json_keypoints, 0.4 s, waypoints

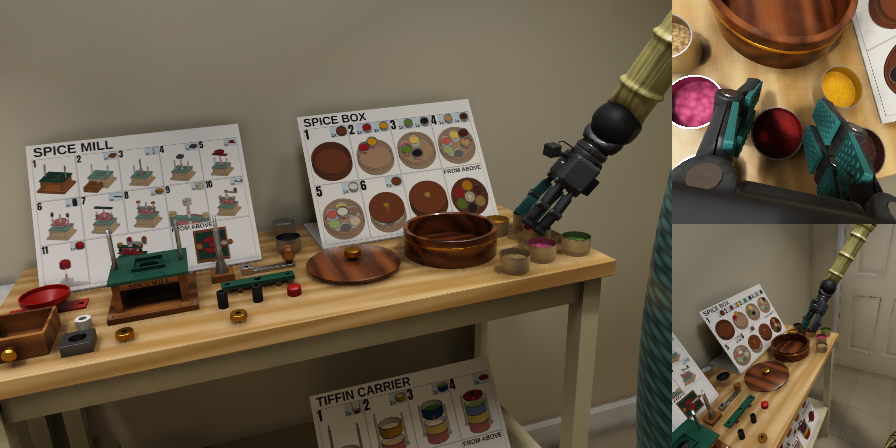R 616 -406 57, 43 45 -78, 72 -70 -1, 53. Camera -13 548 426, 77 -56 -31, -61 -79 -7
{"arm": {"points": [564.4, -460.6, 150.0, 590.0, -380.6, 56.8, 642.6, -431.6, 56.2]}}

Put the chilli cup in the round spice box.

{"arm": {"points": [564.6, -461.2, 150.6, 592.3, -383.2, 57.4, 640.6, -430.2, 56.8]}}
